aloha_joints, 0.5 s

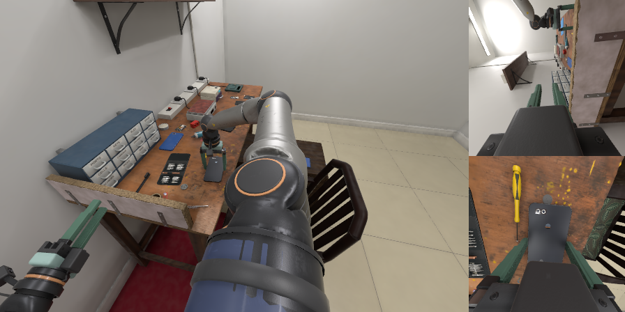R joints 70 91 -101 73 -81 61 -118, 285 -636 15, -2 -2 -100, -99 -15 2, 78. L joints 81 1 -116 77 -96 -28 92, 447 -248 201, 17 -99 1, 1 0 -100, 22. Torso joints 322. Camera 60 -82 591, 18 -74 -65, -97 -24 0
[1.412, 0.018, -2.030, 1.341, -1.678, -0.489, 1.608, 0.27, 1.224, 1.589, -1.767, 1.280, -1.416, 1.065, -2.065, 0.97, 0.322]

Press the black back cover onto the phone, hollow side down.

[1.412, 0.011, -2.032, 1.333, -1.680, -0.488, 1.614, 0.27, 1.197, 1.571, -1.790, 1.233, -1.347, 1.018, -2.121, 0.85, 0.322]
